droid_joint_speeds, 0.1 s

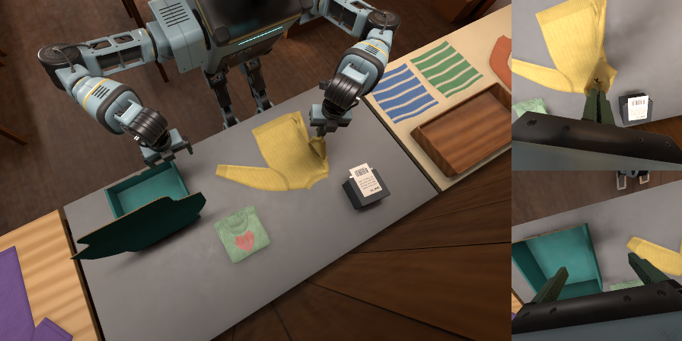R joints 22 103 15 118 104 -90 30, 390 -446 196, 0 0 -100, 0 100 0, 110. L joints 130 10 -85 75 97 -99 36, 551 18 228, 2 1 -100, 50 87 1, 3. Torso joints 369. Base. Camera 783 -379 956, -28 18 -94, 49 87 2

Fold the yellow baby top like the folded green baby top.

[0.00, 0.00, 0.00, 0.00, 0.00, 0.00, 0.00, 0.00, -0.07, -0.24, -0.01, -0.20, -0.06, 0.07, 0.22, 1.00, 0.000, 0.000, 0.000, 0.00]
